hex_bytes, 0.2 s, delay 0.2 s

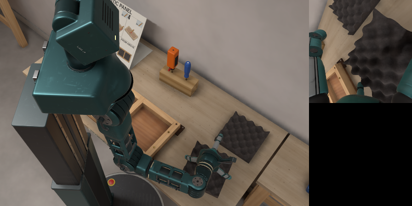R 242 1243 555, 30 76 57, -35 65 -68, 148, tips 0 -84 152, 96 55 137, -94 54 139. Base. Camera 1351, 0 84 55, 100 0 0

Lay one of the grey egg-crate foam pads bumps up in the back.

65770B80D7F16CC6A7000800800800800800800800800800800800800
